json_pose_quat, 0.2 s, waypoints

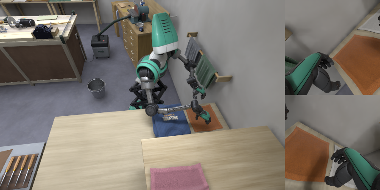R 573 -224 136, 3 1 -100, 92 39 4, 56, tips 15 11 125, 21 82 126, 4 82 125, -13 83 122, -27 85 109. L 485 -11 137, 4 1 -100, -92 -39 -4, 55, tips 15 -12 124, 21 -82 125, 4 -82 125, -13 -82 121, -28 -85 109. Base. Camera 424 -977 1126, -31 56 -77, 87 50 2
{"right": {"position": [0.573, -0.224, 0.136], "rotation": [0.011, 0.552, 0.833, 0.014], "gripper": 0.056, "thumb": [0.015, 0.011, 0.125], "index": [0.021, 0.082, 0.126], "middle": [0.004, 0.082, 0.125], "ring": [-0.013, 0.083, 0.122], "little": [-0.027, 0.085, 0.109]}, "left": {"position": [0.485, -0.011, 0.137], "rotation": [0.015, -0.835, 0.550, -0.014], "gripper": 0.055, "thumb": [0.015, -0.012, 0.124], "index": [0.021, -0.082, 0.125], "middle": [0.004, -0.082, 0.125], "ring": [-0.013, -0.082, 0.121], "little": [-0.028, -0.085, 0.109]}, "base": [0.000, 0.000, 0.000]}

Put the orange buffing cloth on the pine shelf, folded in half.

{"right": {"position": [0.600, -0.217, 0.117], "rotation": [0.012, 0.525, 0.851, 0.012], "thumb": [0.015, 0.012, 0.124], "index": [0.021, 0.083, 0.126], "middle": [0.004, 0.081, 0.125]}, "left": {"position": [0.498, -0.012, 0.117], "rotation": [0.016, -0.853, 0.521, -0.013], "index": [0.021, -0.083, 0.125], "little": [-0.028, -0.084, 0.109]}}
